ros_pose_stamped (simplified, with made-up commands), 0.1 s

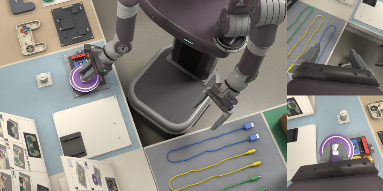R 470 -173 61, 58 -38 -72, -56 -83 0, 22. L 342 285 106, 65 -14 -74, -28 -96 -7, 94. Base. Camera 938 394 1521, -34 -21 -92, -61 79 4
right_pose: {position: {x: 0.4703, y: -0.1731, z: 0.0611}, orientation: {x: 0.887, y: -0.270, z: 0.358, w: 0.108}}
right_gripper: {position: 0.0223}
left_pose: {position: {x: 0.3424, y: 0.2850, z: 0.1056}, orientation: {x: 0.922, y: -0.146, z: 0.358, w: 0.020}}
left_gripper: {position: 0.0940}
base: {forward: 0.0000, left: 0.0000, turn_left: 0.000}

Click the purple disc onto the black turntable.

right_pose: {position: {x: 0.4700, y: -0.1728, z: 0.0674}, orientation: {x: 0.887, y: -0.270, z: 0.358, w: 0.107}}
left_pose: {position: {x: 0.3423, y: 0.2851, z: 0.1054}, orientation: {x: 0.922, y: -0.146, z: 0.359, w: 0.020}}
base: {forward: -0.0001, left: 0.0000, turn_left: 0.000}
